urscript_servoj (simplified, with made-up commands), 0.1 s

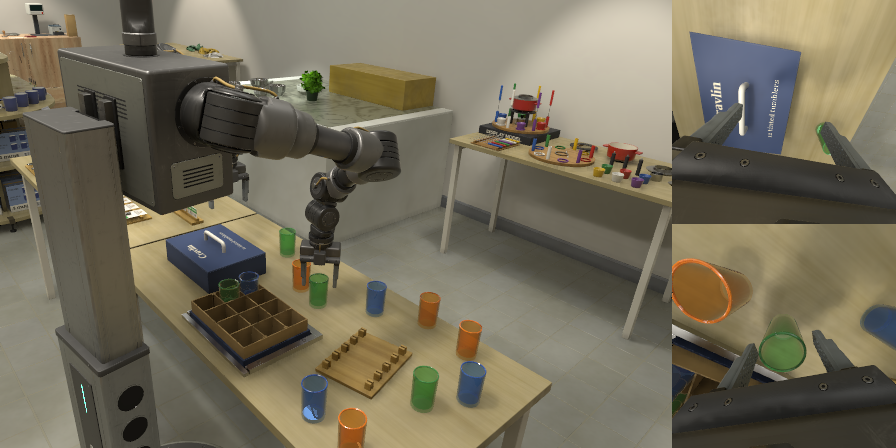R joints 73 14 -121 89 -54 -15 -55, 450 -138 876, 0 0 -100, 63 -78 0, 76. L joints 90 37 -123 108 -59 -9 -122, 460 282 995, 0 0 -100, 98 -18 0, 110. Torso joints 934. Base. Camera -519 -1025 1654, 69 59 -41, 67 -74 4
right: servoj([1.2821, 0.2496, -2.1117, 1.5483, -0.9500, -0.2627, -0.9565])
right: rq_move(78)
left: servoj([1.5770, 0.6460, -2.1437, 1.8874, -1.0213, -0.1642, -2.1253])
left: rq_move(0)
set_torso([0.934])
set_base([0.000, 0.000, 0.0000])

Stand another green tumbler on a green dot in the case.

right: servoj([1.2737, 0.2465, -2.1144, 1.5369, -0.9434, -0.2639, -0.9635])
right: rq_move(145)
set_base([0.000, 0.000, 0.0001])
